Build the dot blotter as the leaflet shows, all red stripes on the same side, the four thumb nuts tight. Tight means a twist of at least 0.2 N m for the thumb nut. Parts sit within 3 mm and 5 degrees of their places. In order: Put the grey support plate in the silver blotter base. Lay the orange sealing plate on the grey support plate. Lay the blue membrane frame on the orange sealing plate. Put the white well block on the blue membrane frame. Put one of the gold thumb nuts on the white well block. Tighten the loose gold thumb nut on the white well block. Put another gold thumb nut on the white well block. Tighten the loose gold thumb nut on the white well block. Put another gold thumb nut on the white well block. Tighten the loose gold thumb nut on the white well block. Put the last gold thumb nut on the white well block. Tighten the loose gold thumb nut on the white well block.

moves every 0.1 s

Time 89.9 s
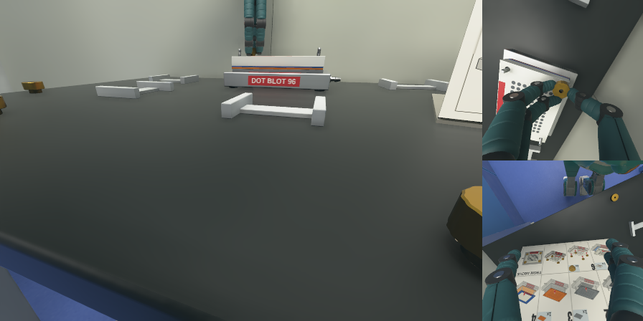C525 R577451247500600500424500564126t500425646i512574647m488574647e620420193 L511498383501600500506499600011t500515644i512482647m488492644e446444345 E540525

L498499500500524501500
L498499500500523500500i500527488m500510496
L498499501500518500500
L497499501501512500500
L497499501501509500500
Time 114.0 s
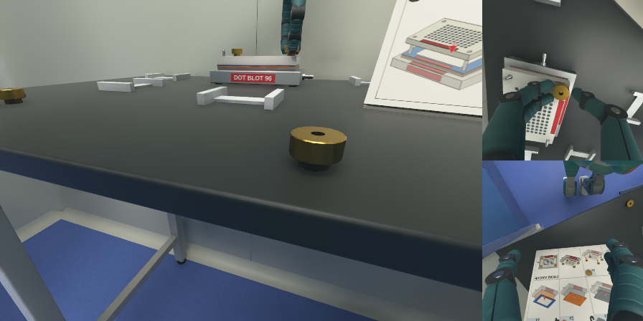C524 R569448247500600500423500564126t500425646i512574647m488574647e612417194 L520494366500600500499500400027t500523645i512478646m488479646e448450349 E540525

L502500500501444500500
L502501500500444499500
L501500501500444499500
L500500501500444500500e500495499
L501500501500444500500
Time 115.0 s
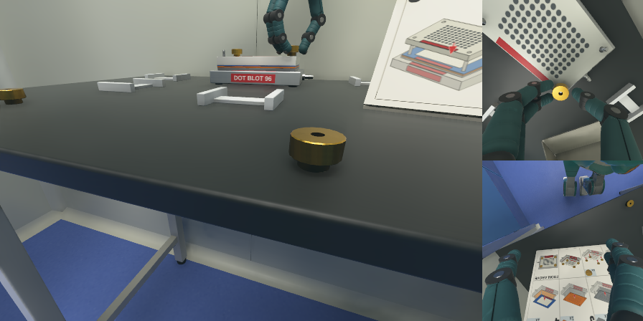C524 R569448247500600500423500564126t500425646i512574647m488574647e612417194 L521494367500600499592501540028t500523645i512478646m488478646e449448348 E540525

L500500501500444500500
L499500501500444500500
L498500501500444500500
L498500501500443500500
L499500501500444500500e498496499
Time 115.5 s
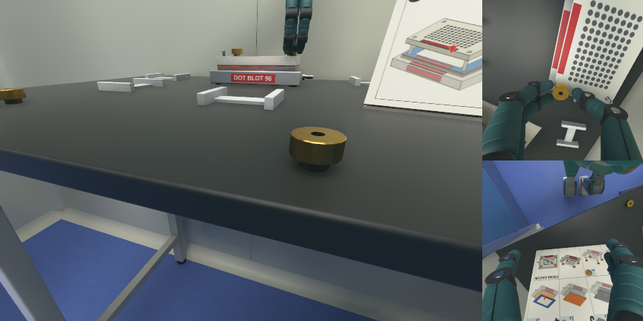C524 R569448247500600500423500564126t500425646i512574647m488574647e612417194 L520494368500600499510501599028t500523645i512478646m488478646e449447348 E540525

L499500500500444500500
L499499500500444500500
L498500499500444500500t500496500i500504500m500503500
L499500499500444500500t500495500i500505500m500504500e498496499
L499500499500446500500
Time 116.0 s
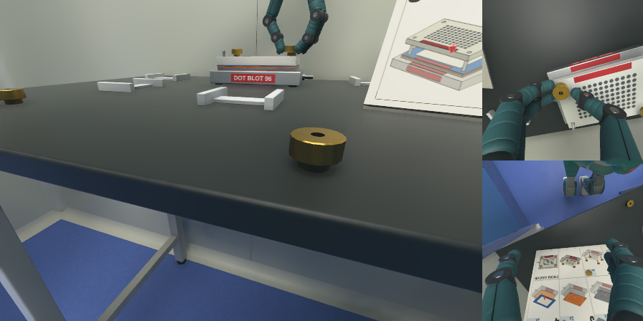C524 R569448247500600500423500564126t500425646i512574647m488574647e612417194 L520494367501600499414501550023t500520645i512481647m488480646e447445348 E540525

L500500499500458500500t500495500i500505500m500504500
L500501500500475500500t500496500i500499500m500504500
L500500501500488500500t500501500i500499500m500504500
Lt500497499i500503499m500501500
Lt500493498i500508498m500503499
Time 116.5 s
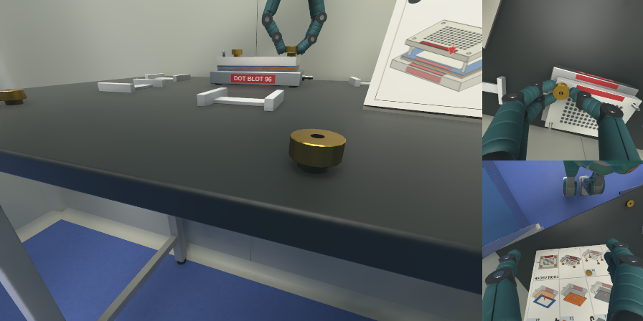C524 R569448247500600500423500564126t500425646i512574647m488574647e612417193 L519494367501600499400501508019t500518646i512481647m488484647e447445347 E540525

Lt500492497
L500500500500502500500t500492497i500508497m500504498
L500500500500512500500i500509497
L500500501500524500500
L501500501500539500500
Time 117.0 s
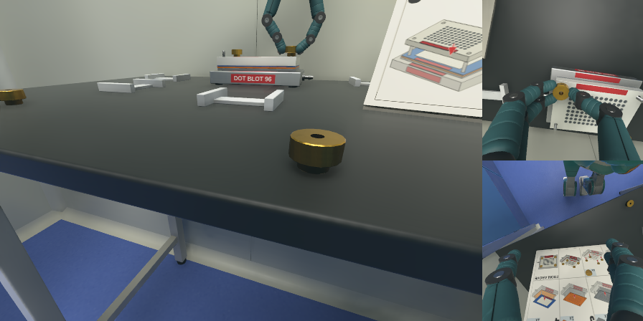C524 R569448247500600500423500564126t500425646i512574647m488574647e612417193 L519494367501600499403501526016t500516645i512483647m488485646e447445348 E540525

L501500501500550500500e502499500
L501500501500555500500
L501500501500557500500t500491497i500510497m500505499
L502500501500557500500t500490496
L502500500500556500500i500511496m500506498
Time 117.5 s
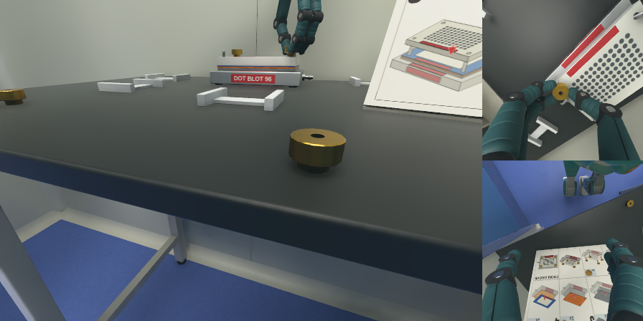C524 R569448247500600500423500564126t500425646i512574647m488574647e612417194 L520494368500600499460501592016t500516645i512482647m488484646e448446348 E540525

L502500500500557500500
L501500500500556500500
L501500500500556499500e500500500
L501500499500556500500
L501500499500556500500t500492497i500510497
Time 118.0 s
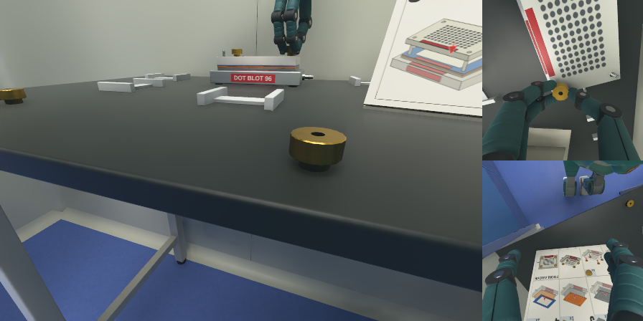C524 R569448247500600500423500564126t500425646i512574647m488574647e612417194 L521494367500600499560501580015t500516645i512483647m488484646e449447348 E540525

L501500499500556500500t500493497i500509497m500505498
L500500499500557500500t500492497i500510497
L500500499500556500500t500490497i500511497m500506498e499501500
L500500499500557500500
L500500499500557500500t500492497i500509497m500505498
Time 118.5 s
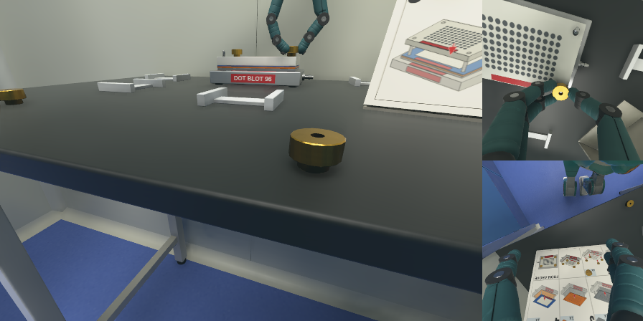C524 R569448247500600500423500564126t500425646i512574647m488574647e612417194 L521494367499600500598500478015t500516645i512483647m488484646e449449348 E540525

L499500499500556500500t500491496i500510496m500506498
L499500500500556500500t500490496i500511496e499500500
L499500500500556500500t500492497i500509497
L499500500500557500500t500491496i500510497
L499500500500557500500t500490496
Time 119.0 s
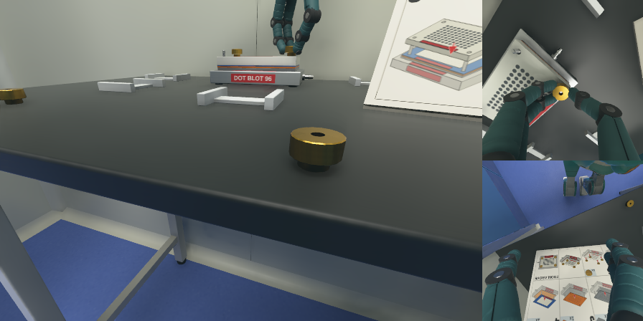C524 R569448247500600500423500564126t500425646i512574647m488574647e612417194 L520494366500600500530500404015t500516645i512483647m488485646e448450349 E540525

L499500501500557500500
L499500501500556500500e499500500
L499500501500556500500
L499500501500556501500
L499500501500554501500t500492497i500508497m500504498
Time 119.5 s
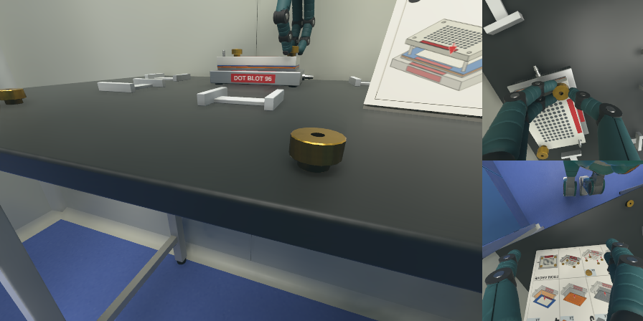C524 R569448247500600500423500564126t500425646i512574647m488574647e612417194 L519494367501600500432501427015t500516645i512483647m488485646e448451349 E540525

L500500501500541500500t500497499i500503499m500501499
L500500501500523500500t500501500i500499500m500499500
L500500501500501500500t500502500i500498500m500498500
L500500500500480500500t500503500i500497500m500497500e499495499
L500500499500461500500t500504500i500496500m500496500
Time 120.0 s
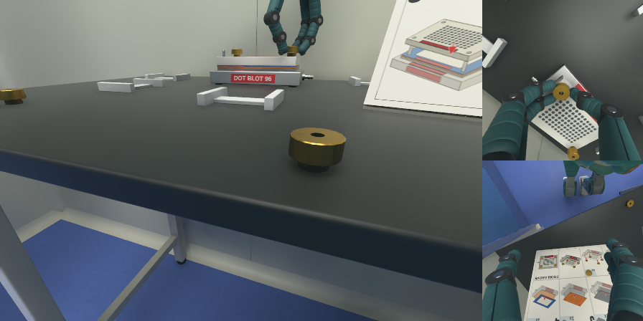C524 R569448247500600500423500564126t500425646i512574647m488574647e612417194 L519494367501600500415501447020t500519646i512481647m488483646e448451349 E540525

L501500499500450500500
L501500499500445500500t500503500
L501500499500444500500
L501500499500444500500m500499501
L501500499500444500500m500499501e500496499
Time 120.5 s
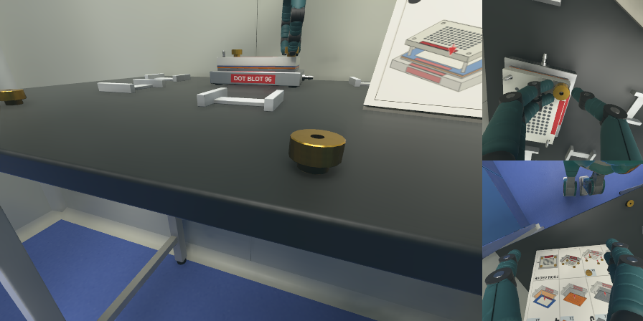C524 R569448247500600500423500564126t500425646i512574647m488574647e612417193 L520494366500600500499500400027t500523646i512478647m488480646e448450349 E540525

L502500500500444499500
L502500500500444499500m500499500
L501500501500443500500
L501500501500444500500
L501500501500444500500e500495499
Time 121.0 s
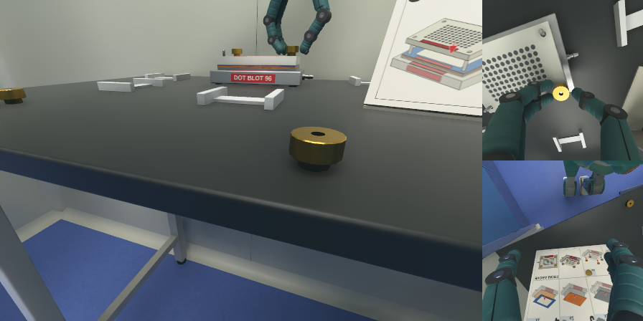C524 R569448247500600500423500564126t500425646i512574647m488574647e612417194 L520494366500600500580500441028t500523646i512478647m488478647e449449349 E540525

L501500501500444500500
L501500501500444500500
L500500501500443500500
L500500501500444500500
L500500501500444500500
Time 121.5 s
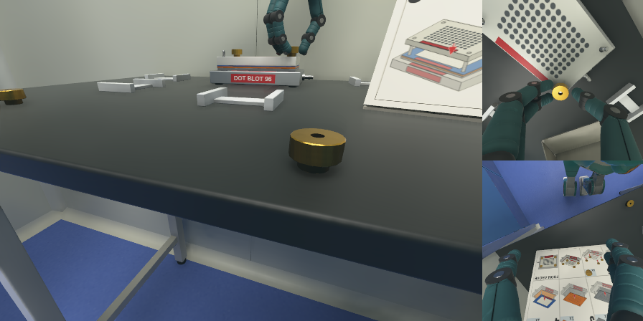C524 R569448247500600500423500564126t500425646i512574647m488574647e612417193 L521494367500600499587500550028t500523646i512478647m488478647e449448348 E540525

L499500501500444500500
L499500501500444500500e498496499
L499500501500444500500
L499500501500444500500
L498500501500444500500
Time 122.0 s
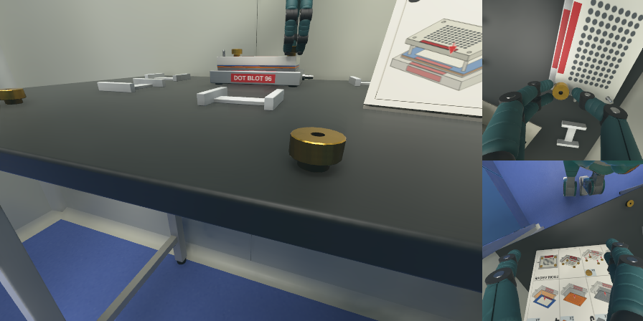C524 R569448247500600500423500564126t500425646i512574647m488574647e612417194 L520494368500600499500501600028t500523646i512478647m488478647e449447348 E540525

L498500500500444500500e498495499
L499500500500443500500
L499500499500444500500t500496500i500505500m500504500
L499500499500444500500t500495500i500506500m500505500
L499500499500446500500t500495500m500505500
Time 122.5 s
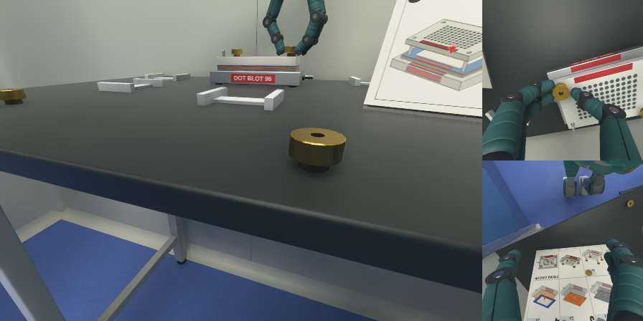C524 R569448247500600500423500564126t500425646i512574647m488574647e612417194 L520494367501600500413501550022t500520646i512481647m488481647e447445348 E540525

L499500499500460500500t500495500i500506500m500505500
L500500500500475500500t500498499i500502499m500501499
L500500501500488500500t500495498i500505498m500503499e500496499
Lt500493497i500506497m500505498
Lt500492497i500507497
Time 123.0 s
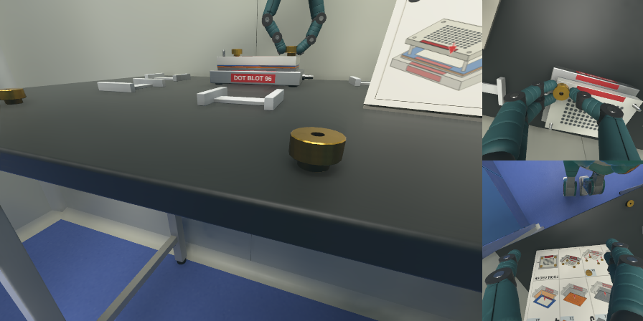C524 R569448247500600500423500564126t500425646i512574647m488574647e612417194 L519494367501600500400501509017t500517645i512483647m488484646e447444347 E540525

Lt500491496i500507497m500505498
L500500501500501500500t500488495i500510496m500508497
L500499501500509500500t500479490i500517493m500515494
L500499501500521500500t500474486i500522490m500519491
L501499501500539500500m500519492
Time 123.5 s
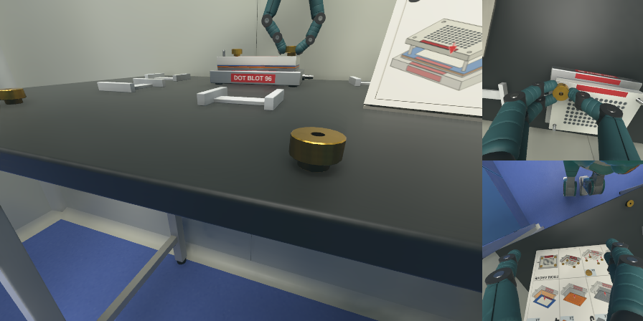C524 R569448247500600500423500564126t500425646i512574647m488574647e612417194 L519494367500600499403501524014t500515644i512484646m488485646e447444347 E540525

L501499502500553500500t500474486i500523490m500519492
L502499502500559500500
L502499501500559500500
L502499501500559500500e501501500
L502499500500560500500
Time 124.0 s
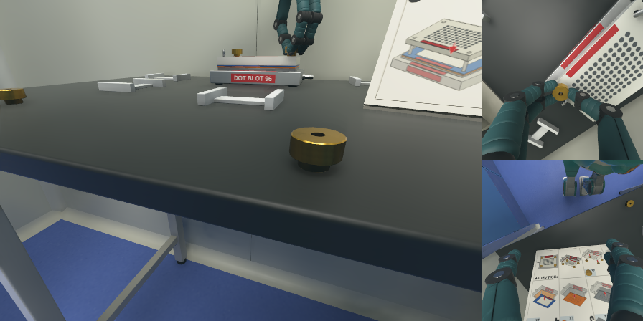C524 R569448247500600500423500564126t500425646i512574647m488574647e612417194 L520494368500600499472501596013t500515644i512484646m488485646e448446348 E540525

L502499500500560499500
L502499500500560499500
L502499499501560500500e502499500
L502499499501560500500
L501499499500560500500
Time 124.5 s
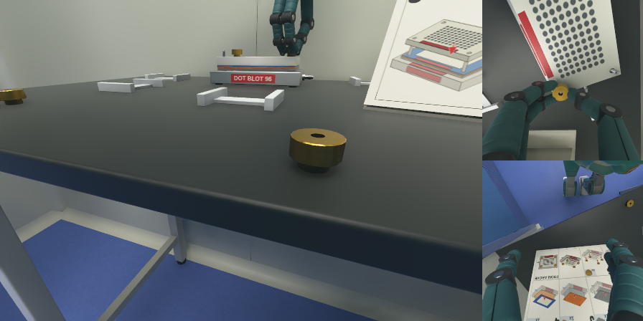C524 R569448247500600500423500564126t500425646i512574647m488574647e612417193 L521495367500600499574501567013t500515644i512484646m488485646e449447348 E540525

L501499499500560500500
L500499499500560500500t500477488i500522491m500518492
L500499498500559500500t500482491i500518493m500515494
L500499499500560500500t500479490i500520492m500517493e500500500
L499499499500558500500t500480490i500519492m500516493
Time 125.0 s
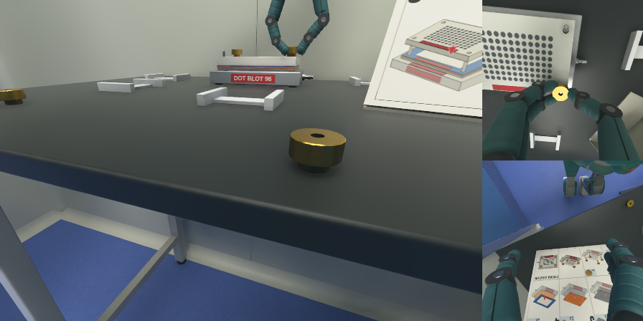C524 R569448247500600500423500564126t500425646i512574647m488574647e612417193 L521495367499600499596501473013t500515644i512484646m488485646e449449348 E540525

L499499499500544499500t500481491i500518493m500515494
L499499500500531500500t500478489i500520491m500517493
L500499500500525500500t500476487i500522490m500519492
L500499500500523500500t500474486i500523489m500520491
L500499500500517500500
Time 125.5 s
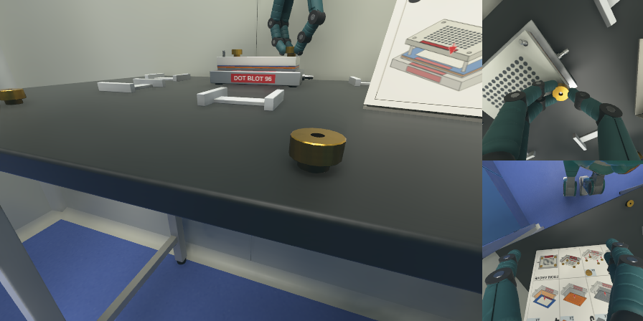C524 R569448247500600500423500564126t500425646i512574647m488574647e612417194 L520495366500600500554500416013t500515644i512484646m488486646e449450349 E540525

L500499500500511500500i500523490
L500498500500509500500
L500498500500508500500
L500499500500508500500
L500499500500508500500
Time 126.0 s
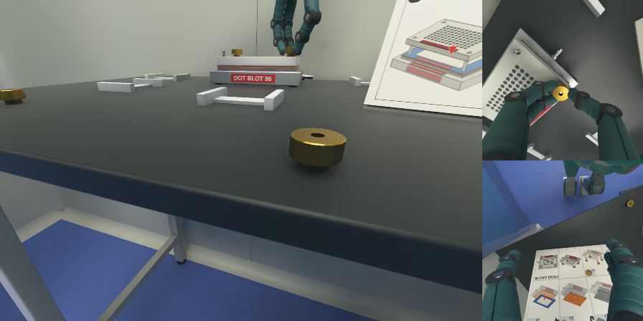C524 R569448247500600500423500564126t500425646i512574647m488574647e612417193 L520495366500600500540500408013t500515644i512485646m488486646e449450349 E540525

L500498500500508500500
L500499500500509500500
L500499500500509500500
L500498500500508500500
L500499500500508500500
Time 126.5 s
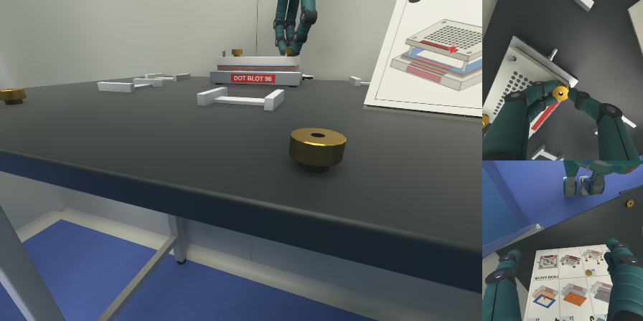C524 R569448247500600500423500564126t500425646i512574647m488574647e612417194 L520495366500600500525500403013t500515644i512485646m488486646e448450349 E540525

L500499500500508500500
L500499500500508500500
L500499500500509500500
L500499500500509500500e499495499
L500499501499509500500
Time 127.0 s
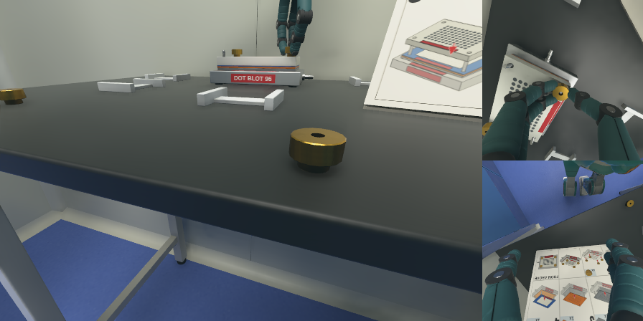C524 R569448247500600500423500564126t500425646i512574647m488574647e612417194 L520495366500600501512501401013t500515644i512484646m488486645e448450349 E540525

L500500500500498500500e502503501
hold
hold
hold
hold
L500500500500498500500t500484493i500514495m500511496
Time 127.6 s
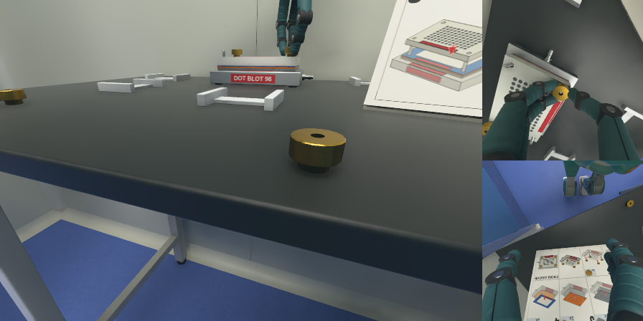C524 R569448247500600500423500564126t500425646i512574647m488574647e612417194 L520495366500600501513501401013t500515644i512484646m488486645e448451349 E540525

L500499500500497500500t500497499i500503499m500502499
L500499500500498500500t500501500i500499500m500499500
Lt500502500i500498500m500498500
Lt500503500i500497500m500497500
Lt500506500i500494500m500494500
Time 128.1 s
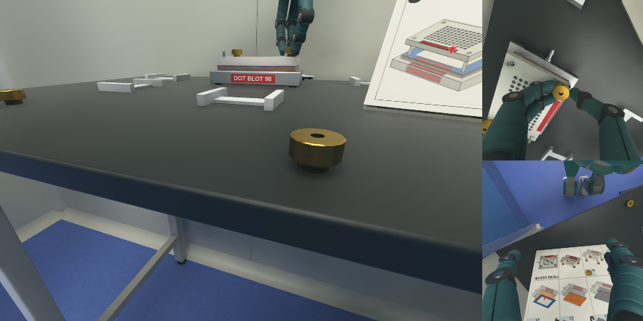C524 R569448247500600500423500564126t500425646i512574647m488574647e612417193 L520494366500600501516501401019t500518645i512482647m488483646e448451349 E540525

L500498500500502500500t500510500i500490499m500489500
L500494500500503500500
L500487500500502500500i500495500m500494500
L500481500
L500478500
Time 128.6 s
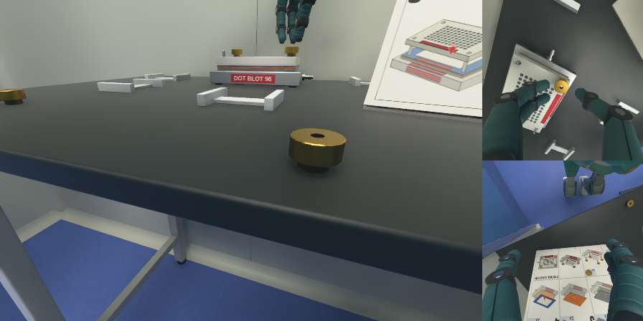C524 R569448247500600500423500564126t500425646i512574647m488574647e612417193 L520488366500600501513501401038t500528645i512472646m488473646e449449348 E540525

L500477500
L500481500499500500500
L500487500e502490498
L500493500
hold
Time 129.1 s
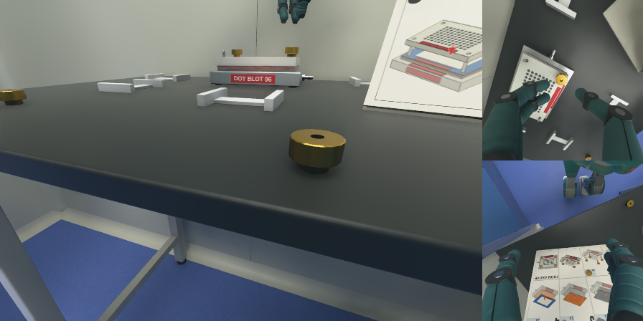C524 R569448247500600500423500564126t500425646i512574647m488574647e612417193 L520481366500600500513500401038t500528645i512472647m488473646e451444348 E540525

hold
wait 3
B499505500
B497513501
B495521502
B494525503
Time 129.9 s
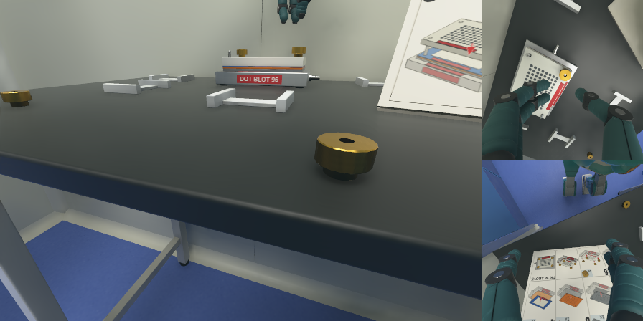C525 R573449246500600500424500565126t500425646i512574647m488574647e615418192 L525482366500600500512500401038t500528645i512472647m488473646e455445348 E540525

B494523502
B495517502
hold
hold
hold
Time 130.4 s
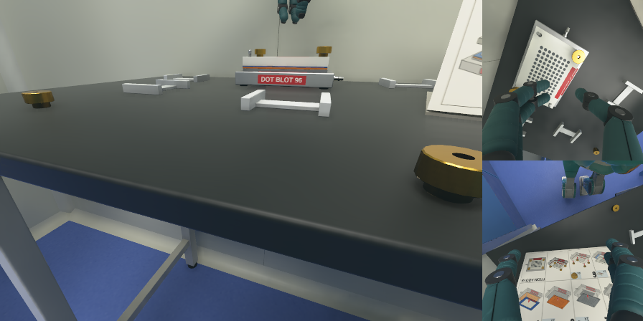C525 R574449245500600500424500565126t500425646i512574647m488574647e616418190 L525482364500600500512500401038t500528645i512472647m488473646e456446346 E540525

hold
hold
hold
hold
L500501493500498500500
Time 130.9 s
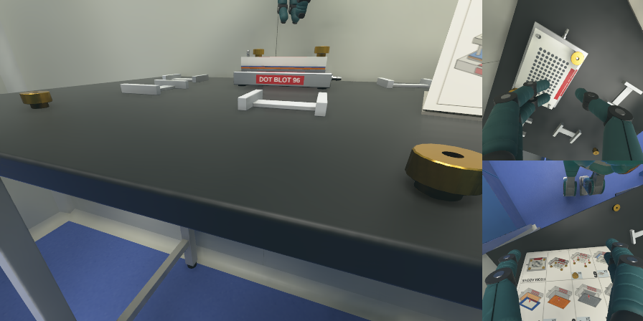C525 R573448245500600500423500564126t500425646i512574647m488574647e616417191 L524481364500600500513500401038t500528645i512472647m488473646e454445346 E540525

L499503485500494500500
L499505472500489500500
L500507460500485500500
L499509449500481500500
L499510441500478500500
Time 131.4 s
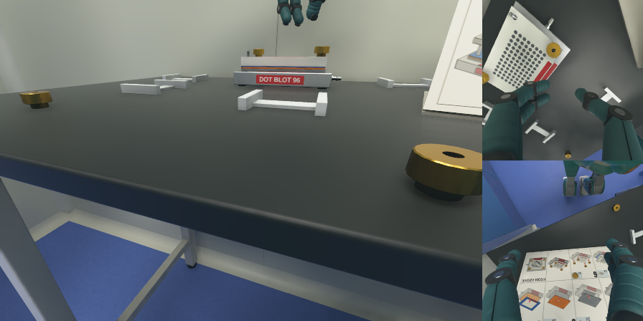C525 R573448245500600500423500564126t500425646i512574647m488574647e616417191 L523484346500600500535500406038t500528645i512472647m488473646e451445345 E540525

L499510438500477500500
L500510437499476499500e507494499
L499510437499476499500e512493499
L499510437499476500500e520492499
L499511437499477500500
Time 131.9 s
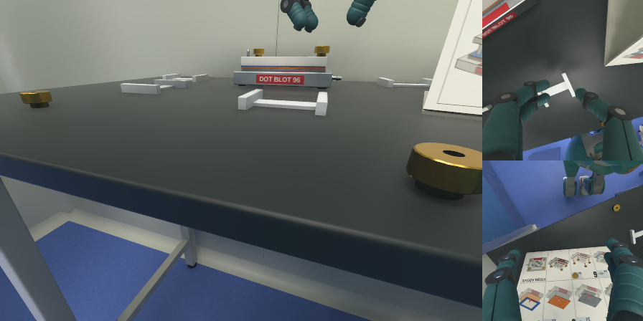C525 R573448245500600500423500564126t500425646i512574647m488574647e616417191 L523489316500600501568500427038t500528645i512472647m488473646e456442345 E540525

L500511437499477500500
L500510438499476500500
L500510439499476500500
L499509445499479499500e543485486
L499508453499482499500
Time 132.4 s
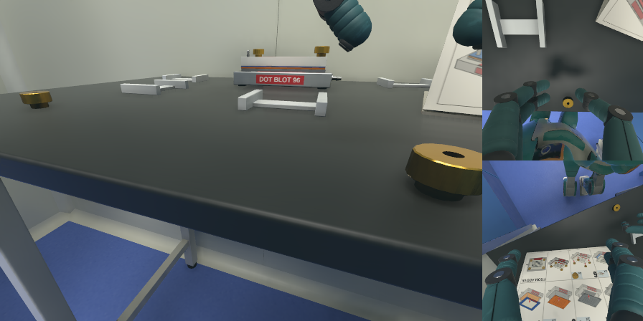C525 R573448245500600500423500564126t500425646i512574647m488574647e616417191 L522495282499600501593501462038t500528645i512472647m488473646e479436340 E540525

L500505467499487500500
L500503479499492500500
L500501491
hold
L501500500
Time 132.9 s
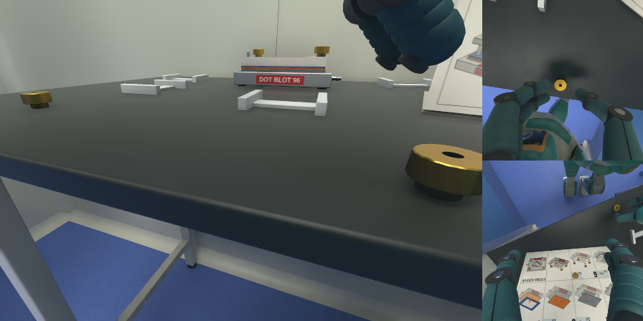C525 R573448245500600500423500564126t500425646i512574647m488574647e616417191 L522497269500600500598500478038t500528645i512472647m488473646e489434336 E540525

hold
L500501500t500497500i500504500m500503500
L499504499t500498500i500502500m500501500
L498509498t500495499i500505499m500504499
L498515497t500501500i500501500m500500501
